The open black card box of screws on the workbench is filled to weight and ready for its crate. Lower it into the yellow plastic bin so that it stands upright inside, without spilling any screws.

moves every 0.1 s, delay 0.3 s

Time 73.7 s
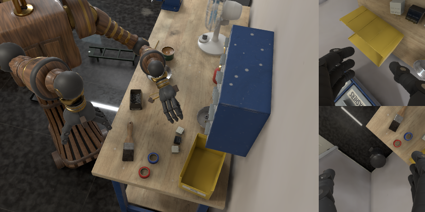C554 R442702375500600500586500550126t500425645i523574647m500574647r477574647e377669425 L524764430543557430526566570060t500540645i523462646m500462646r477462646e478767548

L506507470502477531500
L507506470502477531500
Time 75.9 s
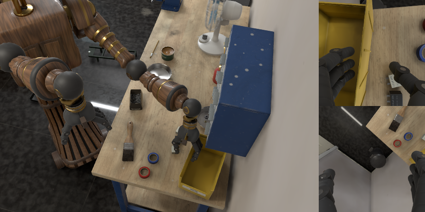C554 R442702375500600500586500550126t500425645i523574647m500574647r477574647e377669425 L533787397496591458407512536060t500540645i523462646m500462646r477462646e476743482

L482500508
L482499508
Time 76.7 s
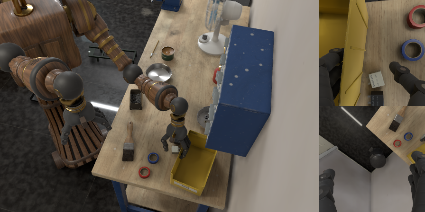C554 R441702375500600500586500550126t500425645i523574647m500574647r477574647e377669425 L521791403496591458407512535060t500540645i523462646m500462646r477462646e470759491

hold
hold
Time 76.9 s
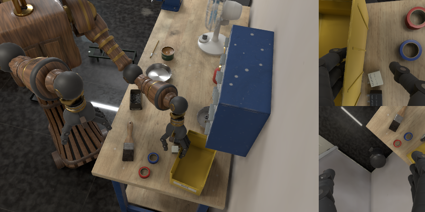C554 R441702375500600500586500550126t500425645i523574647m500574647r477574647e377669425 L521789403496591458407512535060t500540645i523462646m500462646r477462646e470760491

R500497501e500498500 L500497501
R500491500e500492500 L500491501e501492500
R499484500e500484500 L500483500e500484500
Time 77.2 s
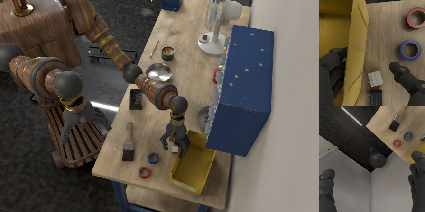C554 R441702375500600500586500550126t500425645i523574647m500574647r477574647e377669425 L521789403496591458407512535060t500540645i523462646m500462646r477462646e471759491

R499477501e501487497 L500477500e501479499
R499472501e503494495 L499473501e501478499
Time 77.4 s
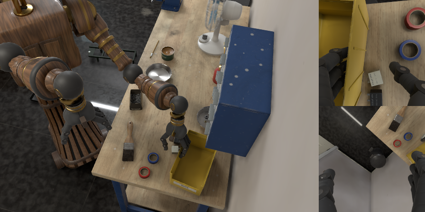C554 R442702375500600500586500550126t500425645i523574647m500574647r477574647e377669425 L521788403496591458407512535060t500540645i523462646m500462646r477462646e471759491

R500475500e502487497 L499475501e501478500
R500478500e500479500 L500477500e500478500
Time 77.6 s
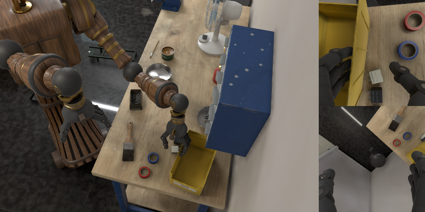C554 R441697375500600500586500550126t500425645i523574647m500574647r477574647e377665425 L521784403496591458407512535060t500540645i523462646m500462646r477462646e471756491

R500478500e500478500 L500478500e500478499
R500479500e499476501 L500479500e500478500
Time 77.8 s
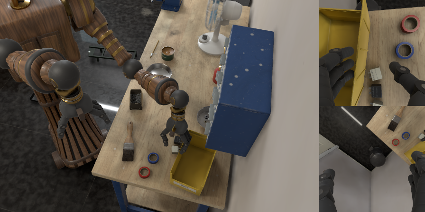C554 R441691375500600500586500550126t500425645i523574647m500574647r477574647e378664424 L521778403496591458407512535060t500540645i523462646m500462646r477462646e471751491

R500484500e497465506 L499484500e499480500
R500492501e497475505 L499492500
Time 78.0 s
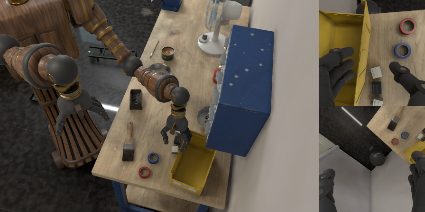C554 R441686375500600500586500550126t500425645i523574647m500574647r477574647e378659424 L521773403496591458407512535060t500540645i523462646m500462646r477462646e471746491

hold
R500500500
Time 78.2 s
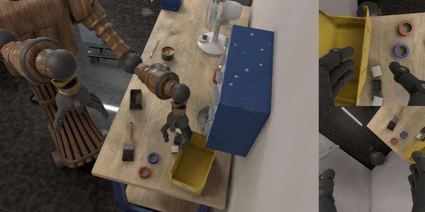C554 R442682375500600500586500550126t500425645i523574647m500574647r477574647e378654424 L521769403496591458407512535060t500540645i523462646m500462646r477462646e471741491

hold
hold
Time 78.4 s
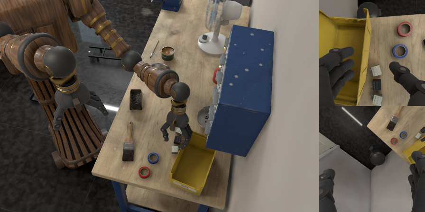C554 R441681375500600500586500550126t500425645i523574647m500574647r477574647e377647425 L520768403496591458407512536060t500540645i523462646m500462646r477462646e471738491

L497500507500496500500t500503500i500497500m500498500r500498500
L493502514500491501500t500511500i500489500m500489500r500489500
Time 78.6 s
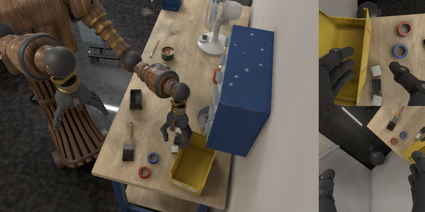C554 R442681375500600500586500550126t500425645i523574647m500574647r477574647e377648426 L521768403496591458407512535060t500540645i523462646m500462646r477462646e471738491

L488504523499485502500t500519500i500481500m500481500r500481500
L485505530499480502500t500523500i500475500m500475500r500475500
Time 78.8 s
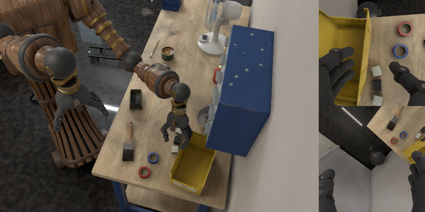C554 R442681374500600500586500550126t500425645i523574647m500574647r477574647e377648425 L521768403496591458407512535060t500540645i523462646m500462646r477462646e471738491

L483507534499478502500t500526500i500477500m500477500r500477500
L481507535499477502500t500518500i500485500m500485500r500485500
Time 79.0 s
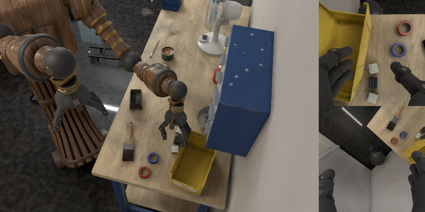C554 R441681375500600500586500550126t500425645i523574647m500574647r477574647e377648425 L519769407499591458404511526070t500544645i523456647m500457647r477457647e470741494

L480508536499476502500t500511500i500490500m500490500r500490500
L481508536499475502500t500507499i500494500m500494500r500494500
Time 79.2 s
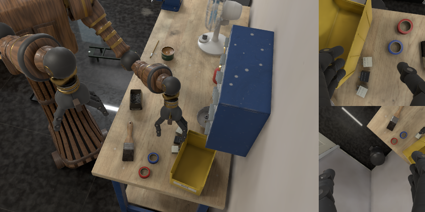C554 R441681375500600500586500550126t500425645i523574647m500574647r477574647e377648425 L515770414505590457401510510099t500558646i523441647m500441647r477441647e468748502

L481508536499476502500
L481507537499476502500
